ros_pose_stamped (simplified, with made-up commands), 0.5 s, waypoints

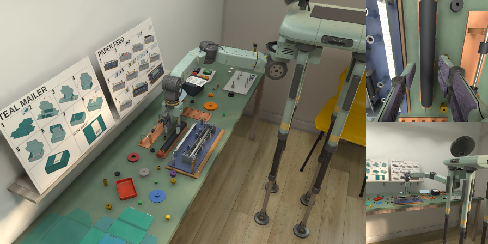R 575 496 864, 0 0 -100, 100 0 0, 39. Base. Camera 16 1574 1826, 34 -72 -61, -91 -42 0
pose: {position: {x: 0.5746, y: 0.4959, z: 0.8637}, orientation: {x: -0.707, y: -0.707, z: 0.001, w: 0.002}}
gripper: {position: 0.0390}
base: {forward: 0.0000, left: 0.0000, turn_left: 0.000}

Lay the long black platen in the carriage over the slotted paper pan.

pose: {position: {x: 0.5736, y: 0.4955, z: 0.8245}, orientation: {x: -0.707, y: -0.707, z: -0.001, w: 0.000}}
